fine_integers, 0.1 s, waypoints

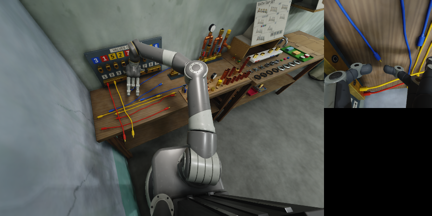R 677 308 57, -9 29 -95, -99 -12 5, 27, tips 0 -27 158, 30 125 157, 0 24 160, -30 125 157. Base. Camera 11 149 692, 56 -6 -83, -11 -99 0
67692,30769,5730,-22049,19656,3927,2729,0,-2651,15803,3034,12478,15681,0,2408,16021,-3034,12455,15718,0,0,0

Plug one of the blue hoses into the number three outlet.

67848,31091,832,-22394,19318,3962,2686,0,-2652,15809,3034,12420,15747,0,2375,16034,-3034,12447,15727,-1,0,0
